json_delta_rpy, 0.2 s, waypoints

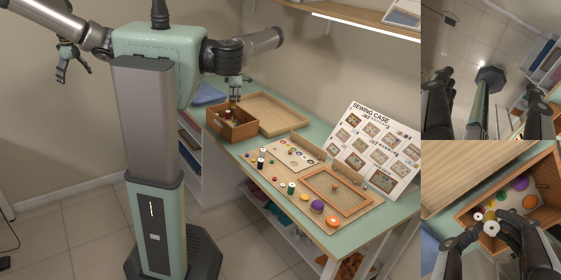R 580 -186 168, -3 -1 -100, -96 -28 3, 25, tips 0 -21 145, 23 16 146, 0 22 147, -23 16 146. L 198 527 369, 1 0 -100, 90 -43 1, 126, tips 0 76 145, 23 -74 147, 0 -74 147, -23 -74 147. Base. Camera -934 -436 917, 80 20 -56, 26 -97 2

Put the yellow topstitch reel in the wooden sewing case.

{"right": {"position": {"x": -1.6, "y": 0.8, "z": -55.4}, "grip": 0.09, "thumb": {"thumb_x": 0.0, "thumb_y": 3.7, "thumb_z": -0.9}, "index": {"index_x": 0.0, "index_y": -0.1, "index_z": 0.0}, "middle": {"middle_x": 0.0, "middle_y": -5.4, "middle_z": -1.1}, "ring": {"ring_x": 0.0, "ring_y": -0.1, "ring_z": 0.0}}, "left": {"position": {"x": 0.3, "y": 0.6, "z": -0.3}, "rotation": {"roll": 0.3, "pitch": -0.2, "yaw": -0.8}}, "base": {"forward": -0.2, "left": 0.3, "turn_left": 0.1}}
